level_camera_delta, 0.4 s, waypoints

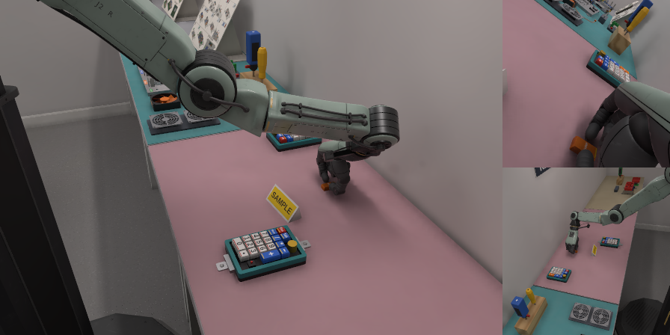R 193 599 841, -1 100 3, -28 -4 96, 7, tips 22 37 128, 24 74 130, 8 53 88, -13 48 79. Base. Camera 603, 0 54 84, 100 0 0

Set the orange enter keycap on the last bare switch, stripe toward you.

R500500500500500500494t500504501i501494501m500500501r500500501 B500500500
